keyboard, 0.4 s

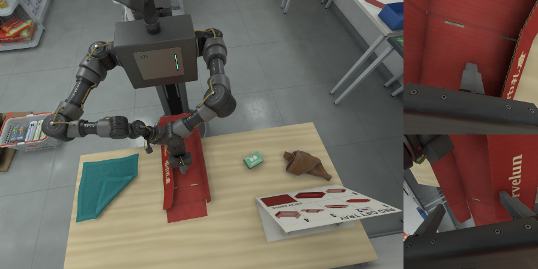R -173 906 436, 68 72 11, -71 69 -11, 110. L -118 978 284, 6 95 -32, -99 0 -17, 0. Base. Camera 995, -2 89 45, 100 2 0

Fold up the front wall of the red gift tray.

R> d1 f1 w1
